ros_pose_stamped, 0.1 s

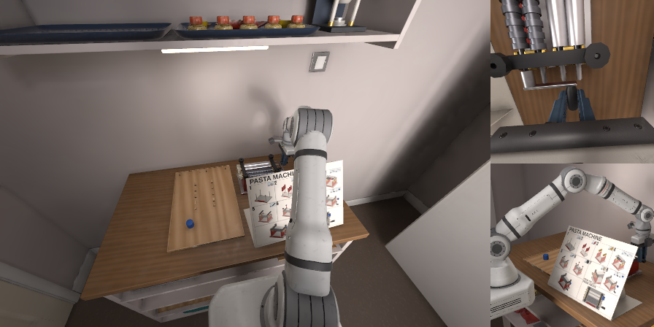R 684 -206 967, 0 2 -100, 100 1 0, 17. Base. Camera 6 135 1608, 73 -14 -67, -18 -98 0
pose: {position: {x: 0.6837, y: -0.2061, z: 0.9670}, orientation: {x: -0.703, y: -0.711, z: -0.009, w: 0.007}}
gripper: {position: 0.0167}
base: {forward: 0.0000, left: 0.0000, turn_left: 0.000}

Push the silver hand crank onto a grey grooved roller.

pose: {position: {x: 0.6799, y: -0.2064, z: 0.9486}, orientation: {x: -0.703, y: -0.711, z: -0.007, w: 0.009}}
gripper: {position: 0.0146}
base: {forward: 0.0001, left: 0.0000, turn_left: 0.000}
